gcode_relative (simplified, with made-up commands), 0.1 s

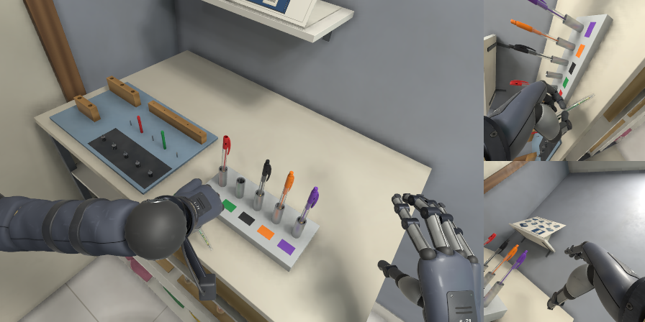R 541 -253 181, 67 61 -42, 31 28 91, 96, tips 15 -12 123, 21 106 124, 4 106 125, -13 107 122, -28 104 102. L 423 53 52, 6 47 -88, -99 16 1, 0, tips 18 -35 106, 19 -54 107, 7 -44 65, -10 -42 57, -22 -41 52. Base. Camera 214 -182 553, 58 38 -72, 61 -79 8

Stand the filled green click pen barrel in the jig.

T2 G91 G1 X-0.4 Y-0.2 Z0.0 A0.7 B-0.1 C0.0 S0.3
